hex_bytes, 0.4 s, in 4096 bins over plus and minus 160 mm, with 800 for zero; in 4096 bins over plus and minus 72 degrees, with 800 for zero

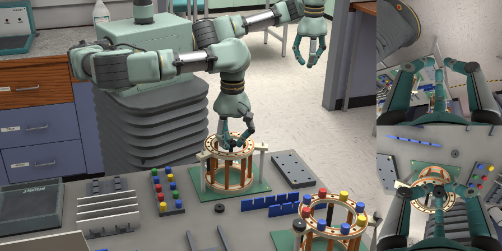R 95 560 962, -1 100 0, -99 -1 17, 23, tips 0 -20 146, 17 10 146, -16 9 146. L 376 461 1294, 0 100 0, 91 0 41, 22, tips 0 19 147, 16 -10 146, -16 -9 147. Base. Camera 730, -2 47 88, 100 3 0

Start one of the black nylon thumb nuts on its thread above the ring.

5FA4B68247FC7F471DF1A8008008008008008007F57FF810802805801800800800D89800800800800800800800800800800800800
